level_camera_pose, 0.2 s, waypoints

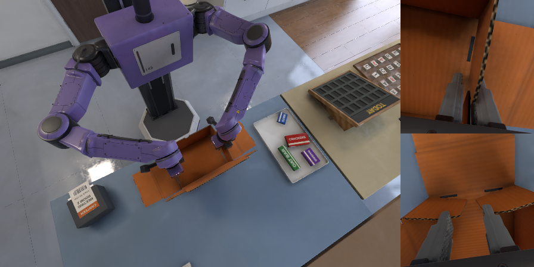R -79 746 148, 1 100 -2, -51 2 86, 42. L 123 806 268, 0 100 0, 87 0 49, 16. Base. Camera 835, 3 93 38, 100 -4 0
R480686287501600498449502586042 L531701317500600500587500549016 B500500500

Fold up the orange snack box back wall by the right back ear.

R480690286500600500449500586044 L531703316500600500587500549009
